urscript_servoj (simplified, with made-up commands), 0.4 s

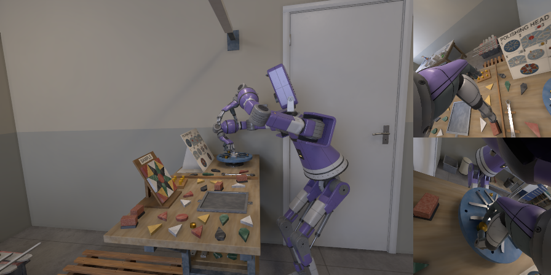R joints 103 74 -75 74 116 -110 -124, 395 -440 72, 0 0 -100, -63 78 0, 11, tips 17 27 106, 18 64 107, 7 43 74, -10 41 65. L joints 133 4 -62 92 66 -115 77, 478 -78 343, 0 0 -100, -100 0 0, 96, tips 15 12 123, 21 -106 124, 4 -106 125, -13 -107 122. Torso joints 395. Base. Camera 821 1398 480, -13 -98 -15, -99 14 -5
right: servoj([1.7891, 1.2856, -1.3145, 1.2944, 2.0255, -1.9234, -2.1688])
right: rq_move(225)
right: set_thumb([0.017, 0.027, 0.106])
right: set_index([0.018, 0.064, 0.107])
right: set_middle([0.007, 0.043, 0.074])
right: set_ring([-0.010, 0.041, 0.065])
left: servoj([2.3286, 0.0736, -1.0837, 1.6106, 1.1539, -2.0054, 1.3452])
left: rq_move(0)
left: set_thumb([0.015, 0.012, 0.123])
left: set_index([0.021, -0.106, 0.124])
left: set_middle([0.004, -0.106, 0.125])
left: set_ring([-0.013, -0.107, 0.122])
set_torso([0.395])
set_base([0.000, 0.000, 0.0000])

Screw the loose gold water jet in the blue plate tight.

right: servoj([1.6756, 1.5038, -1.2647, 1.4527, 2.2045, -1.4901, -1.6271])
right: rq_move(255)
right: set_thumb([0.018, 0.039, 0.102])
right: set_index([0.020, 0.051, 0.102])
right: set_middle([0.007, 0.043, 0.068])
right: set_ring([-0.010, 0.041, 0.060])
set_base([0.000, 0.000, 0.0001])
